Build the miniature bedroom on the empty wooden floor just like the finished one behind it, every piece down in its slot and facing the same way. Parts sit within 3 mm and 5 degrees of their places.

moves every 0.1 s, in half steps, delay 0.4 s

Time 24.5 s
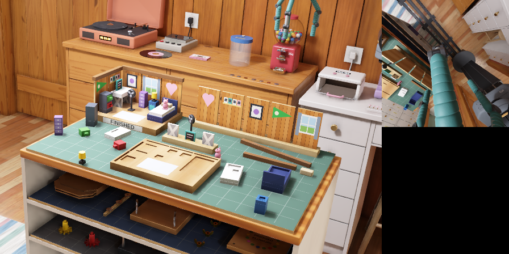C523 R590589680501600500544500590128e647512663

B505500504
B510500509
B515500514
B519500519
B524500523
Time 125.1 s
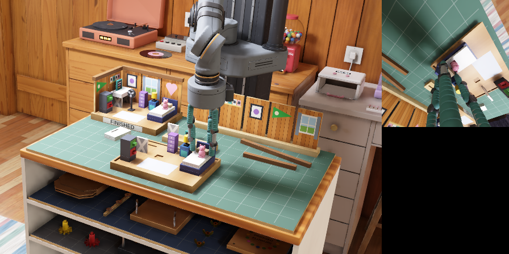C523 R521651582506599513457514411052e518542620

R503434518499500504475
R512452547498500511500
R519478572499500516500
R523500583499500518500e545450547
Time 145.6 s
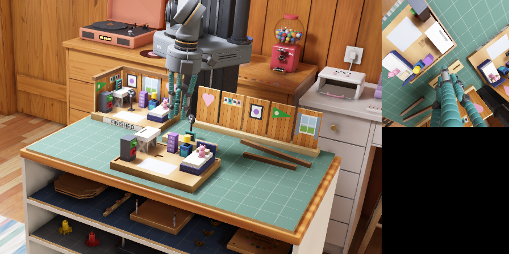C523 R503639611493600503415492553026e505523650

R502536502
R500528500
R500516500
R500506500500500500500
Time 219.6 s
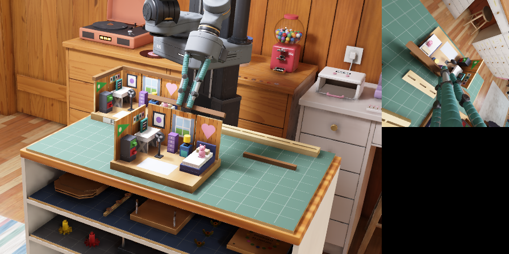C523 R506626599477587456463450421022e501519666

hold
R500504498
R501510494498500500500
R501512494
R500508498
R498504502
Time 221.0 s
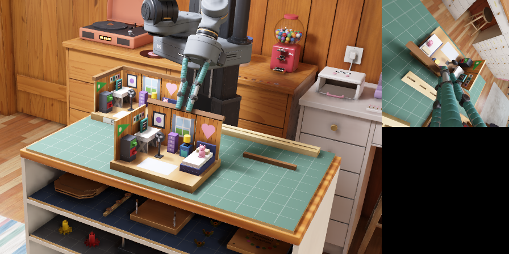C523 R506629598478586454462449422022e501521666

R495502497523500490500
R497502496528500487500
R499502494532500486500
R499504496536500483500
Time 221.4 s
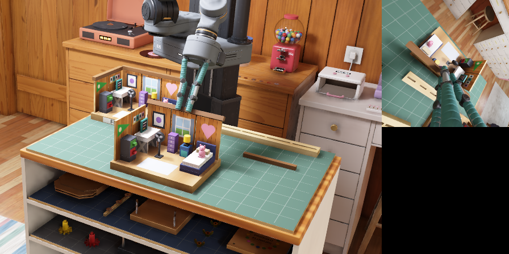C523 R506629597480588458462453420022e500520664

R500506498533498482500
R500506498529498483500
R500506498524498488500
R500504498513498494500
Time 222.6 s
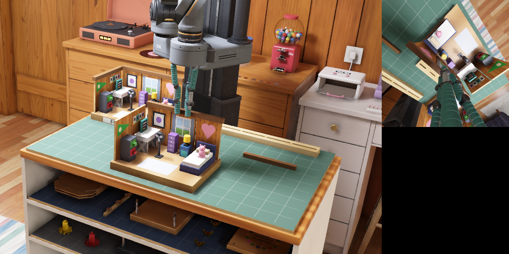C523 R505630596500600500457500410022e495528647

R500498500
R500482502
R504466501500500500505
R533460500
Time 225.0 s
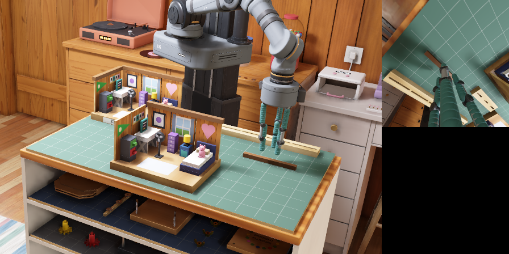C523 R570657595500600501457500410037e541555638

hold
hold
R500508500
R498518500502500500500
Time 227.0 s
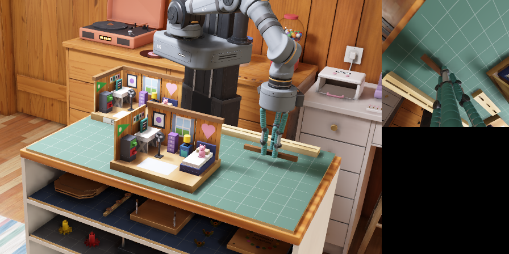C523 R569652595501600500456500410022e539551639

R429428499499530492500
R410454496498538488500
R398476496499542484500
R393490495501546484500
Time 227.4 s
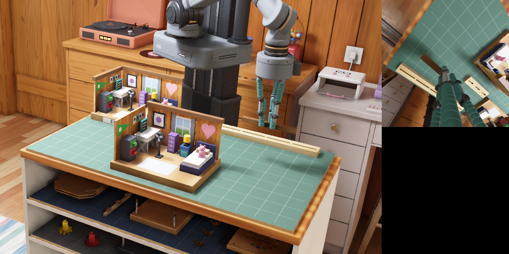C523 R563630595503600499448501415022e531537644

R393496495501546484500
R391498495501546484500
R391496495503544483500
R391496495505544483500
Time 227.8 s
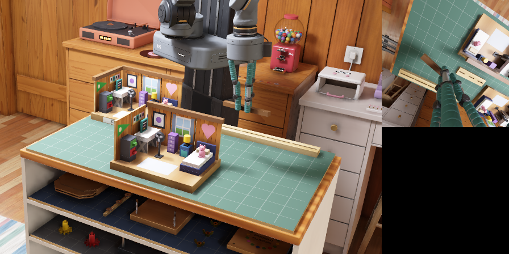C523 R542624594513599495424507435022e511528649

R394496497507544482500
R394496497507544481500
R393494495507544481500
R391496495507544481500
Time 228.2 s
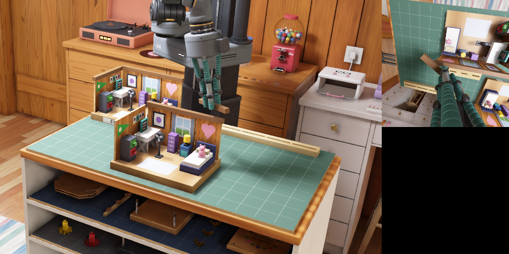C523 R518623593523597491408519465022e492524652

R391496495509542480500
R393496495511542480500
R396500496511540480500
R404506497511536480500
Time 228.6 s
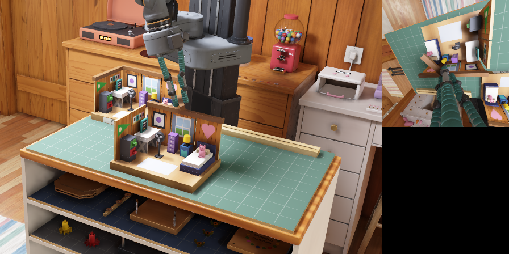C523 R495622592533593486406533498022e475525654

R422514498509530484500
R447522497506520491500
R473524497503512495500
R489522498
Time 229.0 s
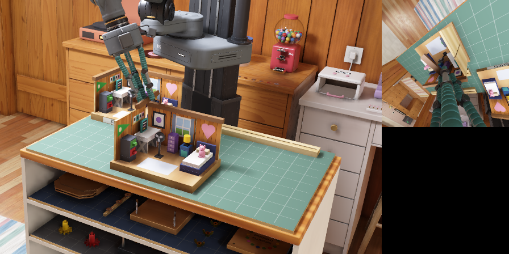C523 R472622591543589482416546528022e458530654

hold
R498504500
hold
hold
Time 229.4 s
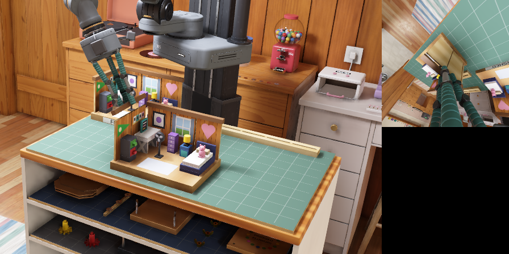C523 R465627591546587481422550539022e452534653

hold
R504506497
R505512495500502498500
R505512495
R502508498
hold
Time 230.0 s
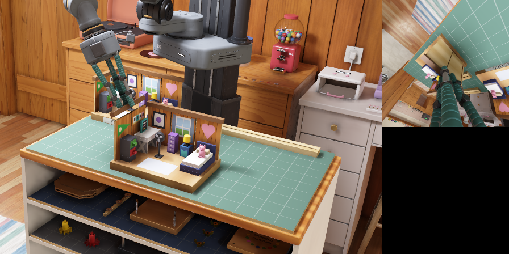C523 R464627591545587481422549538022e452535653

R503500504
R501502504498500502500
R500502502496500503500
R500502498
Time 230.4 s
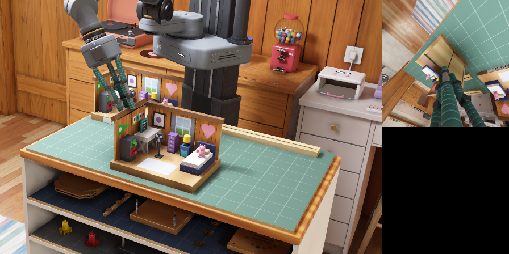C523 R465629590546586480423550539022e452536652

hold
R502500498500500502500
R504500497503500506500
R506500499507500515500
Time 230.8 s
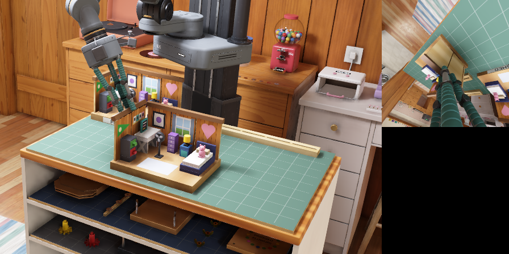C523 R466630590545587479422550538022e452535653

R506500499512500522500
R508498499515500530500
R504500497516500534500
R504500497517500536500
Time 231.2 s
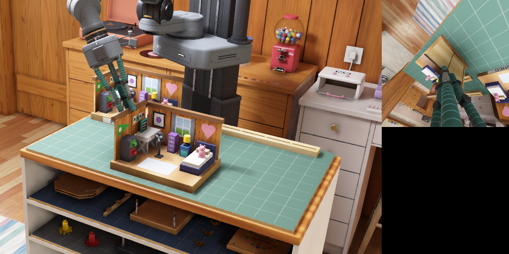C523 R466630590542588480421547539022e455534652

R504500497517500536500
R502502498516500532500
R502504498513500526500
R500504500507500515500
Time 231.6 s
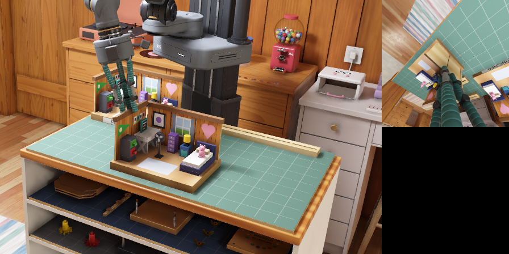C523 R467630590522597490413524543022e467532648

hold
hold
hold
hold
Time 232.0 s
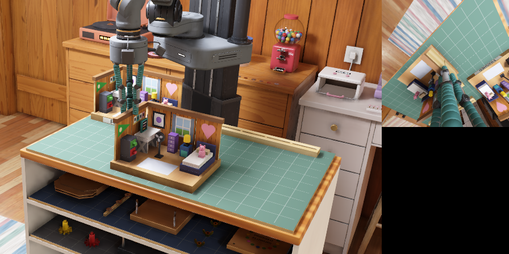C523 R468630589501600500410501544022e476534643

R502500500500500500510
hold
hold
hold
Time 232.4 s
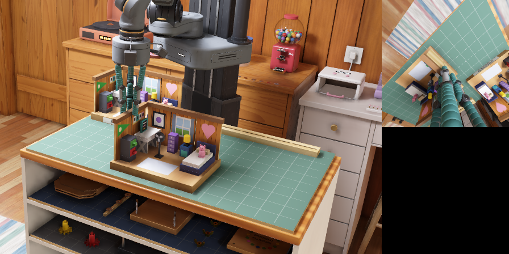C523 R467630589500600500410500544022e476533643

R500498500
R500494500
R498488500
R498482500
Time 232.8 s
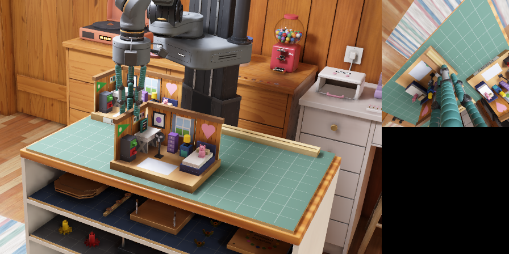C523 R468630589500600500410500544032e476533643

R500476502500500500538
R509464517
R518452535
R529452560
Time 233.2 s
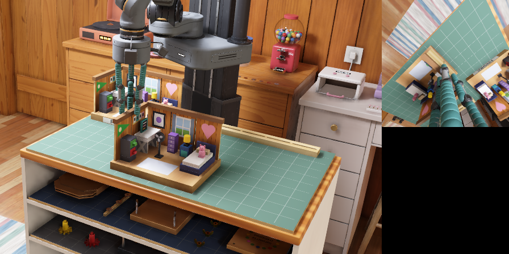C523 R467628589500600500410500544032e476533644

R536458577
R541464584
R544468588
R544472588
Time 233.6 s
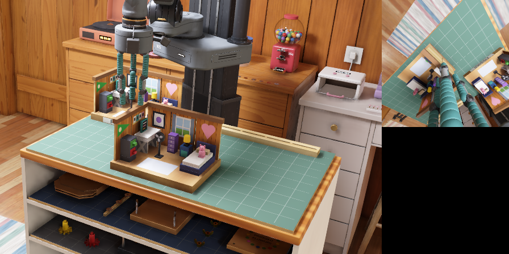C523 R470620594500600500410500543049e478525652

R542472586
R539474580
R535476571
R525484550e514490544
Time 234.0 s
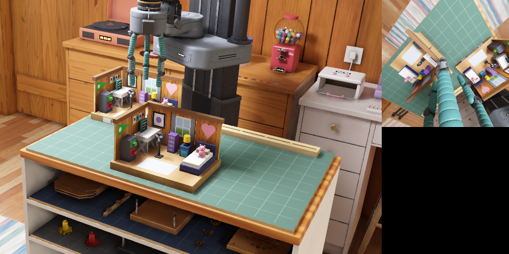C523 R479612612500600499410500544070e482514670

R516490532
R509496515
hold
hold
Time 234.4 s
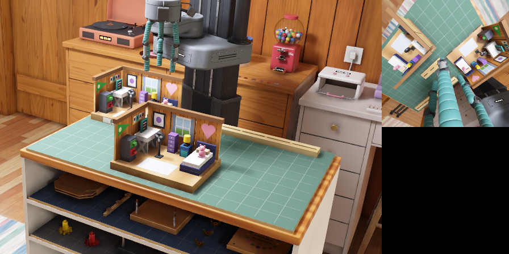C523 R487606629500600499410500544070e485509685

hold
hold
hold
hold
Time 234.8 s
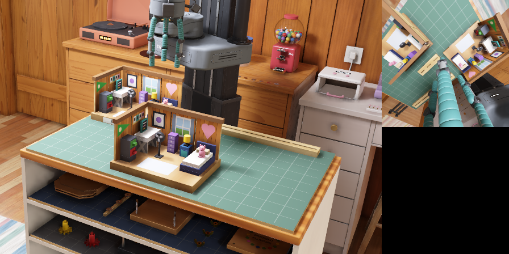C523 R488605632500600500410500544070e486509687

hold
hold
hold
hold
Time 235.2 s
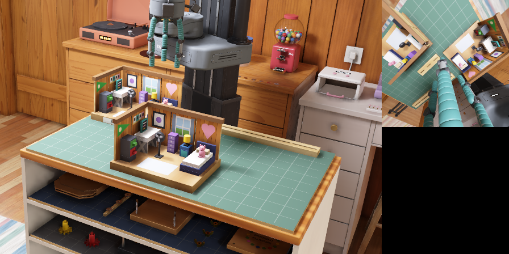C523 R488606632500600500410500544070e486509686

hold
hold
hold
hold
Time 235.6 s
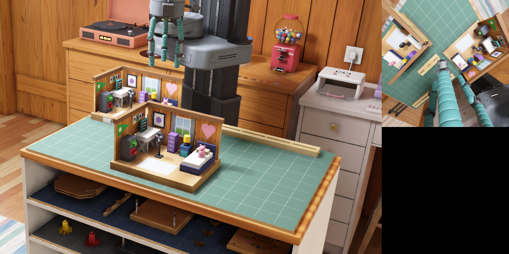C523 R488606631500600500410500544070e486509686

done
